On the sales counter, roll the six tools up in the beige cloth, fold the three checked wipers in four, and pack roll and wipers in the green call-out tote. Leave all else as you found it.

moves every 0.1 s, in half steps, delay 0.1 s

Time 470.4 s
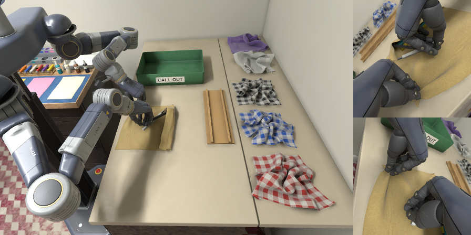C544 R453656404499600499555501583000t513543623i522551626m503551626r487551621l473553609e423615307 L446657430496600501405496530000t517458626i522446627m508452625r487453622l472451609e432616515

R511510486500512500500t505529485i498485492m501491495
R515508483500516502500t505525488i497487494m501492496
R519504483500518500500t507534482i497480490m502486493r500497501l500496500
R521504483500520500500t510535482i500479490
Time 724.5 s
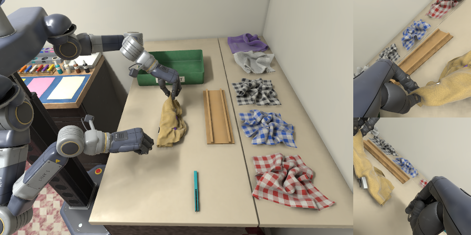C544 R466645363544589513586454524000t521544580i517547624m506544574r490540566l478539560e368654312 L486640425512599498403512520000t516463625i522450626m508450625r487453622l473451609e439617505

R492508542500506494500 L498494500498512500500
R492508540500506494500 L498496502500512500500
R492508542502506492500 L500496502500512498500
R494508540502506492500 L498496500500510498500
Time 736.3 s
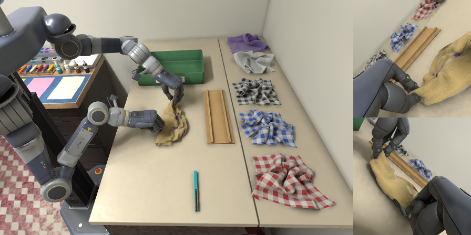C544 R472656394541591507590459515000t521544580i517546624m506544574r490540566l478539560e383670346 L488650429513599494408514538000t516463625i522450626m508449626r487453622l473451609e430625512

Ri500501500
hold
Ri500499500
Ri499500500
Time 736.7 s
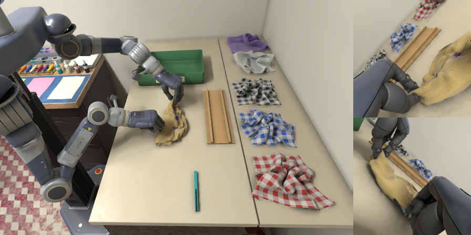C544 R472656394541591507590459515000t521544580i517547624m506544574r490540566l478539560e383670346 L488650429513599494408514538000t516463625i522450626m508449626r487453622l473451609e430625512

hold
Ri500501500
hold
hold
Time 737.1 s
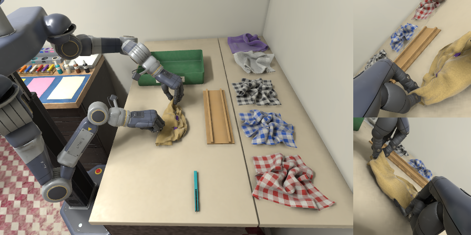C544 R472656394541591507590459515000t521544580i517547624m506544574r490540566l478539560e383670346 L488650429513599494408514538000t516463625i522450626m508449626r487453622l473451609e430625512

hold
Ri500499499
Ri500497499
Ri500496499
Ri501495498
Ri501495498
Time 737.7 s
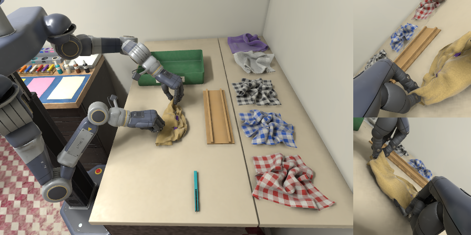C544 R472656394541591507590459515000t521544580i517546624m506544574r490540566l478539560e383670346 L488650429513599494408514538000t516463625i522450626m508449626r487453622l473451609e430624512

Ri501494498
Ri501494498
hold
Ri501497498
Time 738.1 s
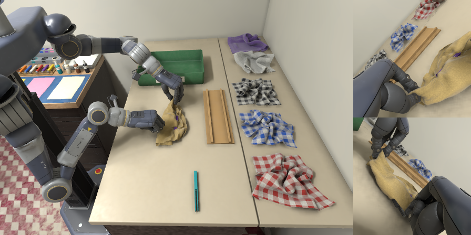C544 R472656394541591507590459515000t521544580i518542622m506544574r490540566l478539560e383670346 L488650429513599494408514538000t516463625i522450626m508449626r487453622l473451609e430624512

hold
R498510502
Ri499502501
hold
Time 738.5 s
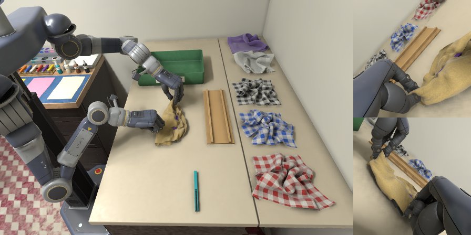C544 R472656394541591507590459515000t521544580i519539620m506544574r490540566l478539560e383670346 L488650429513599494408514538000t516463625i522450626m508449626r487453622l473451609e430625512

Ri499502501
hold
Ri499501500
hold
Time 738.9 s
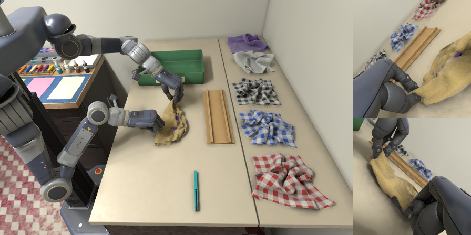C544 R472656394541591507590459515000t521544580i518541621m506544574r490540566l478539560e383670346 L488650429513599494408514538000t516463625i522450626m508449626r487453622l473451609e430624512

hold
hold
hold
Ri499500500
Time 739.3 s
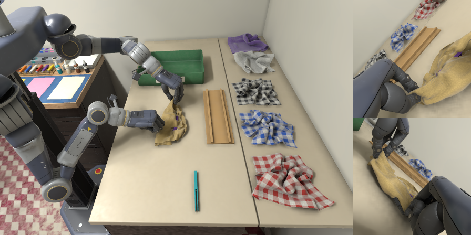C544 R472656394541591507590459515000t521544580i518541621m506544574r490540566l478539560e383670346 L488650429513599494408514538000t516463625i522450626m508449626r487453622l473451609e430624512

Ri500499500
hold
hold
hold
hold
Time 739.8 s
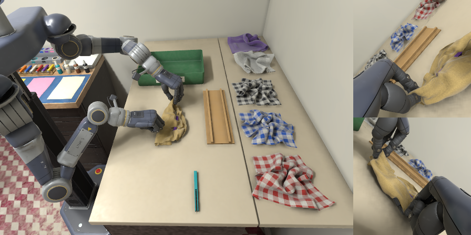C544 R472656394541591507590459515000t521544580i519541621m506544574r490540566l478539560e383670346 L488650429513599494408514538000t516463625i522450626m508449626r487453622l473451609e430624512

hold
Ri500501500
hold
hold
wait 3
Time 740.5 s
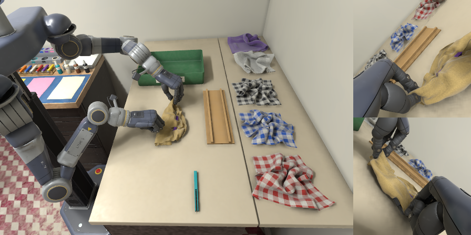C544 R472656394541591507590459515000t521544580i519541621m506544574r490540566l478539560e383670346 L488650429513599494408514538000t516463625i522450626m508449626r487453622l473451609e430624512

Ri500499500
hold
hold
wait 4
Ri500501500 L500498502
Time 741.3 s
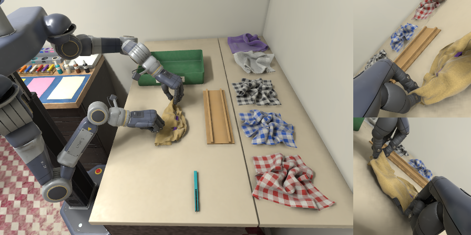C544 R472656394541591507590459515000t521544580i519541621m506544574r490540566l478539560e383670346 L488650429513599494408514538000t516463625i522450626m508449626r487453622l473451609e430624512

L502498506
L504496510
L503494514
L503492514
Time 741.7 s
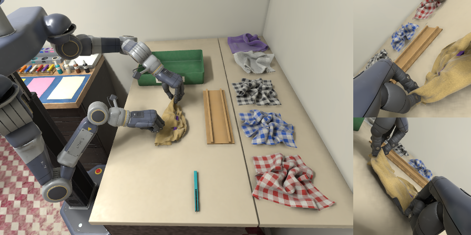C544 R472656394541591507590459515000t521544580i519541621m506544574r490540566l478539560e383670346 L489649430513599494408514538000t516463625i522450626m508449626r487453622l473451609e430624513

Ri500499500 L503492514
L505494516
Ri500498499 L505494516
L505494514
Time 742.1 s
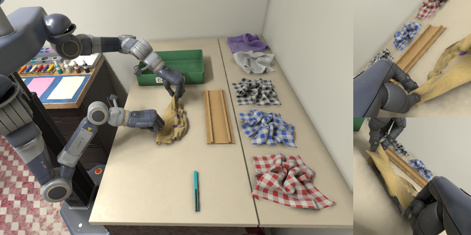C544 R472656395541591507590459515000t521544580i518542622m506544574r490540566l478539560e383670346 L490648433513599494408514538000t516463625i522450626m508449626r487453622l473451609e428624515

L505494516
Ri500496498 L505492518
Ri501495498 L507492518
Ri500498499 L505492516
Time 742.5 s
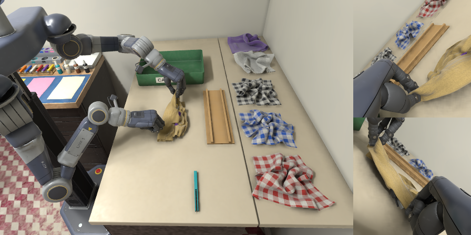C544 R472657395540591507590459515000t521544580i519540621m506544574r490540566l478539560e382670347 L492647437513599494408514537000t516463624i522449626m508449626r487453622l473451609e427623517

R498502498i499506503 L501492514
R498504498i498508504 L501492514e496490510
R498504498 L502494512
R498504500i499503501 L502494510
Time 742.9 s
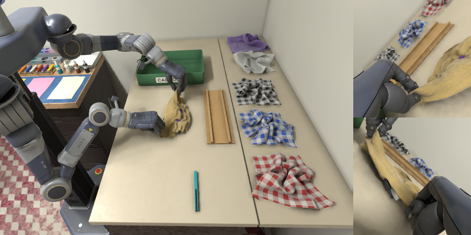C544 R472658394540591507590460515000t521544580i517546624m506544574r490540566l478539560e382671347 L493645440513599494408514538000t516463624i522449626m508449626r487453622l473451609e425622519

R500504500 L502496506
R498506498
R498506498 L498498500
R498508498i500502501
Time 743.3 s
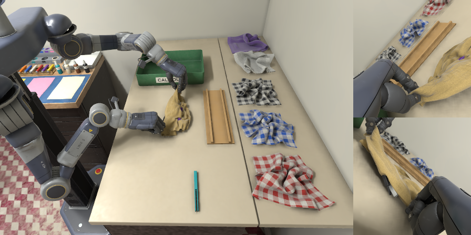C544 R472659395540591507590459515000t521544580i517547624m506544574r490540566l478539560e380671348 L493645441513599494408514538000t516463624i522449626m508449626r487453622l473451609e425622519

R500508498i500503501
Ri500502501
hold
R500510500
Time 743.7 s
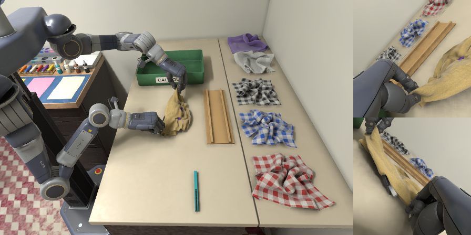C544 R472659394541591507590459515000t521544580i518548625m506544574r490540566l478539560e380671348 L493645442513599494408514538000t516463624i522449626m508449626r487453622l473451609e425622519

L500500498
Ri499502501 L500500498
hold
L500500500
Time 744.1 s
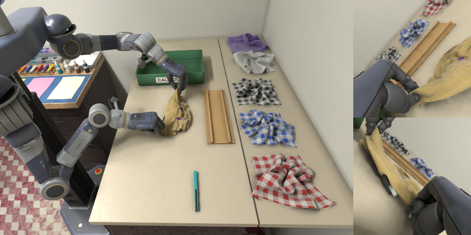C544 R472659394541591507590459515000t521544580i517548625m506544574r490540566l478539560e379671349 L493645441513599494408514538000t516463624i522449626m508449626r487453622l473451609e425622519

R502510498
Ri499500500
Ri500499500
hold
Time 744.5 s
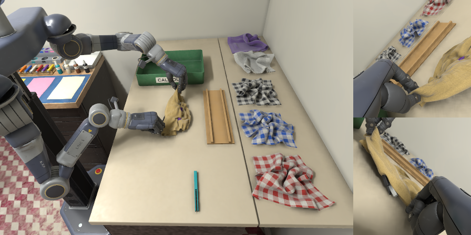C544 R472659395541591507590459515000t521544580i517548624m506544574r490540566l478539560e379671349 L493645442513599494408514538000t516463624i522449626m508449626r487453622l473451609e425622519

R500500498500500500500i499501500
R500504498500500502500
R498502498
R496496498i499500500
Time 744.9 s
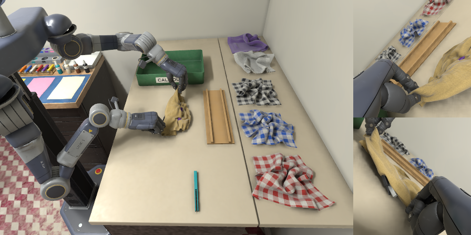C544 R472659394540591507590459515000t521544580i517548624m506544574r490540566l478539560e380671348 L493645441513599494408514538000t516463624i522449626m508449626r487453622l473451609e425622519

R496488496i500501500
R496480496i500499500
R496476496500500502500
R500476494500500504500i500498500
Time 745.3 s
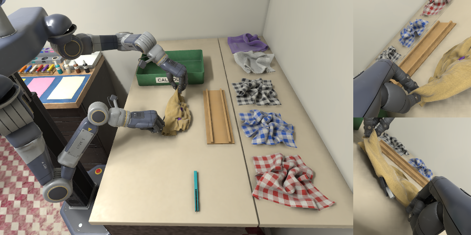C544 R472656394540591507590460515000t521544580i517549625m506544574r490540566l478539560e383671346 L493645441513599494408514538000t516463624i522449626m508449626r487453622l473451609e425622519

R506478494498500508500i500499500
R510480492498498512500
R516478493497498516500
R522478491497498520500i500501500
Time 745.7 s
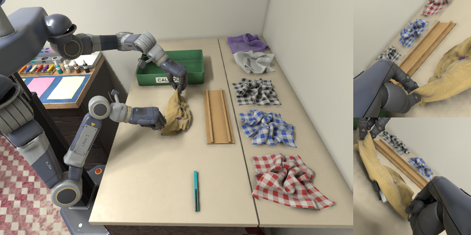C544 R475651392531595506593468517000t521544580i517547624m506544574r490540566l478539560e401664338 L493645441513599494408514538000t516463624i522449626m508449626r487453622l473451609e425622519

R526480491495496522500
R526480491495496522500
R522482493497496520500i500502501
R518486493497496516500i500502501
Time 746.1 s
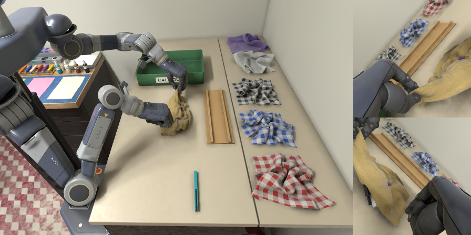C544 R480647390515599503597484520000t521544580i518546624m506544574r490540566l478539560e416654336 L493645441513599494408514538000t516463624i522449626m508449626r487453622l473451609e425622519

R498500500500500500500
hold
hold
hold
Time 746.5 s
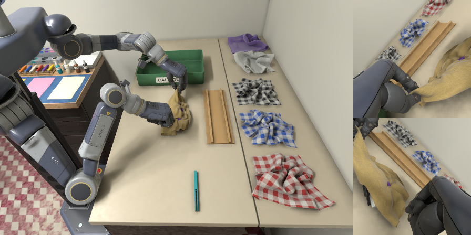C544 R479647391515599503597484520000t521544580i518548625m506544574r490540566l478539560e416654336 L493645441513599494408514538000t516463624i522449626m508449626r487453622l473451609e425622519

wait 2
Ri499501500
Rt500500508i499509502m500500504r500500501
Rt498492530i499528505m499505523r500498513l500498505
Rt496468543i500544503m498528544r499507537l500500526
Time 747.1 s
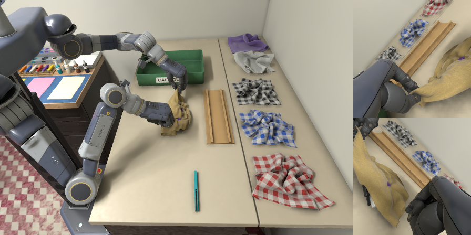C544 R480647391515599503597484520000t521544584i517550625m506544576r490540567l478539560e416654336 L493645441513599494408514538000t516463624i522449626m508449626r487453622l473451609e425622519

Rt495449535i502547499m497551545r498544553l497525546
Rt496453516i504532497m498552528r498561543l494555541
R498498498t498470501i504522495m501533510r499554519l494565517
Rt499488498m501519501r500531501l498541499
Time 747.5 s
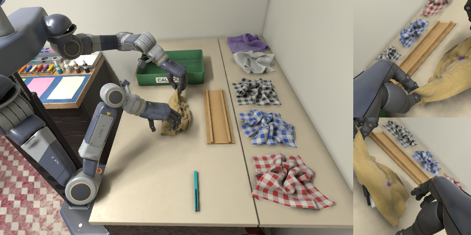C544 R480647391515599503597484520084t516496625i519596627m503593625r488585624l474573609e416654336 L493645441513599494408514538000t516463624i522449626m508449626r487453622l473451609e425622519

Rr500514498l500519493
Rm500506499l500506497
Re502494490
Rt500499500e509478468
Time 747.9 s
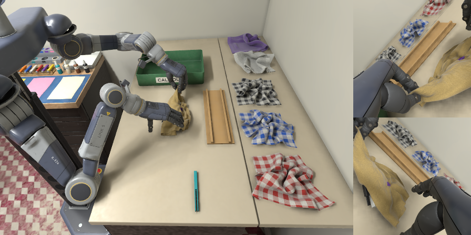C544 R479647391515599503597484520096t515488623i521601626m504606626r488607622l472604602e416654335 L493645442513599494408514538000t516463624i522449626m508449626r487453622l473451609e425622519

Re514460451
Re516450443
Re516444445
Re516440447
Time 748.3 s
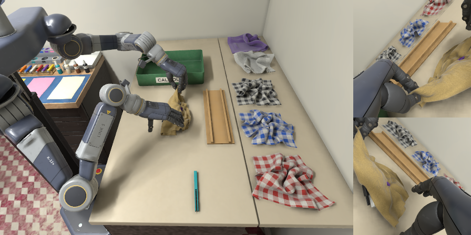C544 R480647390515599503597484520096t515488623i521601626m504606625r488607622l472604602e419643323 L494645441513599494408514538000t516463624i522449626m508449626r487453622l473451609e425622519

Re514434451
Re514428455
Re514424458
Re513420464
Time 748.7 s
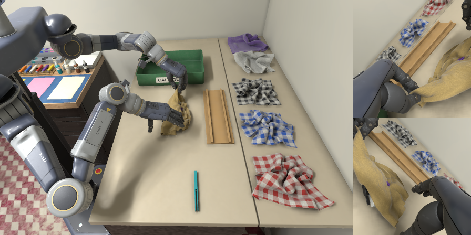C544 R479647391516599503597484520096t515488623i521601626m504606625r488607622l472604602e422632315 L493645441513599494408514538000t516463624i522449626m508449626r487453622l473451609e425622519

Re511430476
hold
hold
hold
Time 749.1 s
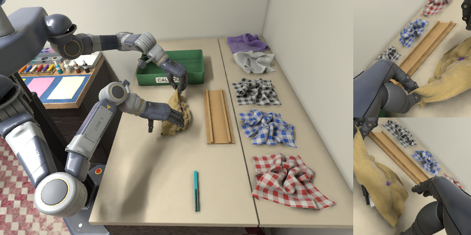C544 R480647390515599503597484520096t515488623i521601626m504606625r488607622l472604602e424618310 L493645441513599494408514538000t516463624i522449626m508449626r487453622l473451609e425622519

hold
R500500502t500510502i500495500m500492500r500492500l500494503
R502502502500500502500t500514502i500491500m500488500r500488500l500491505
R506506504500500504500t500514501m500488500
R508508508500498506500t500509500m500488500r500490499l501494503
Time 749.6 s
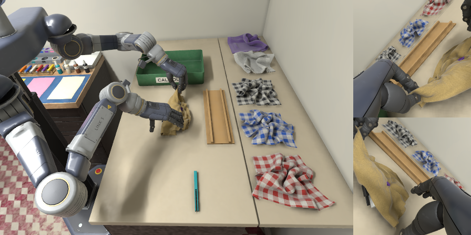C544 R480648391514599503597486520084t515497625i521593627m504597625r488598622l472598606e425619310 L493645441513599494408514538000t516463624i522449626m508449626r487453622l473451609e425622519

R510510510498498508500i500495499m500488500r500489500l501492503
R512510512498498510500i500491500m500488500r500489500l501490502e519488517
R514512513498500510500t500501498i500490500m500488500r500488500l500489501
R512514510498500508500t500508500i500490500m500495500r500489500l500489500
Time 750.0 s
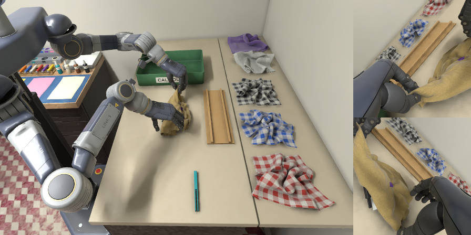C544 R483650393507600502597493521066t515504625i521585626m504583625r488585622l473587609e429617314 L493645441513599494408514538000t516463624i522449626m508449626r487453622l473451609e425622519

R510514508500498506500t500511500i500491500m500495500r500495500l500495500
R506514506500498506500t500511500i500495500m500497500r500496500l500496500
R502512504498500504500t500498500m500499500r500497500l500497500
R500512502498500502500t500508499i500492499m500494499r500491500l500491500
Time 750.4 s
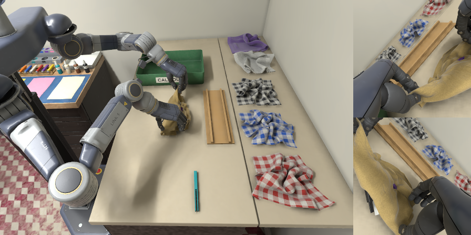C544 R485653395502600501598498522048t515514625i521576626m504577626r488577622l473580609e430618316 L493645441513599494408514538000t516463624i522449626m508449626r487453622l473451609e425622519

R500512500500500502500t501521496i500485497m500491498l500491500
R500510500t503534491i500480495m500488497r500494500
R498506500t502525493i500485496m500490498r500494500l500494500
R498504498t499487503i500512502m500507502r500505500l500507500
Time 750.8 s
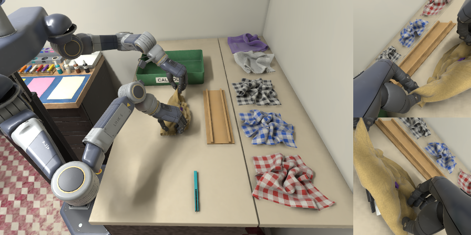C544 R485656395501600500598499522019t516532622i521562623m504568624r488569622l473570609e430619317 L493645441513599494408514538000t516463624i522449626m508449626r487453622l473451609e425622519

Rt498476506i500518504r500508500l500509500
Rt498476505i500518503m500510502
Rt499490501i500507501
hold
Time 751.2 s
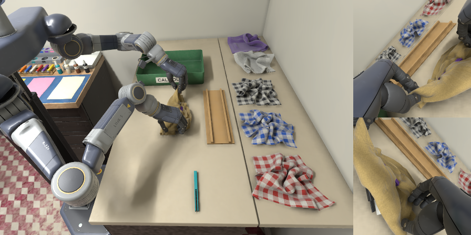C544 R485657395501600500598499522039t515521624i521574625m504574626r488574622l472577609e430619317 L493645441513599494408514538000t516463624i522449626m508449626r487453622l473451609e425622519

hold
R498500500
R498502500
Ri501500500
R498502500
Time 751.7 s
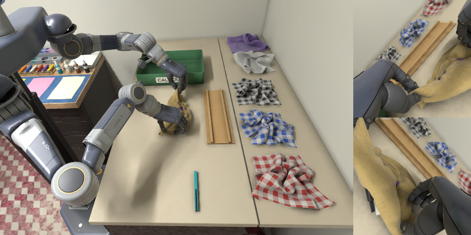C544 R485657395501600500598499522043t515518624i521576626m504575625r488575622l472578609e430619317 L493645441513599494408514538000t516463624i522449626m508449626r487453622l473451609e425622519

hold
R498502500
hold
hold
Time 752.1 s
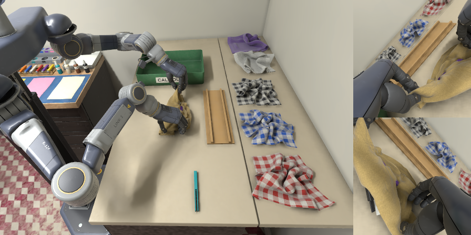C544 R485657395501600500598499522043t515518624i522575626m504575625r488575622l472578609e430619317 L493645441513599494408514538000t516463624i522449626m508449626r487453622l473451609e425622519

Rt500500501i499500499
hold
hold
Rt501500500
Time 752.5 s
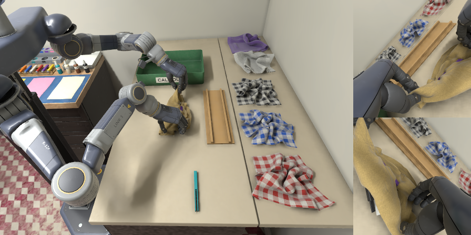C544 R485657395500600500598499522043t515518625i521575625m504575625r488575622l472578609e430619317 L493645441513599494408514538000t516463624i522449626m508449626r487453622l473451609e425622519

Ri500500501
hold
Rt501506500i500496501m500495500r500495500l500495500
Rt500506500i500495500
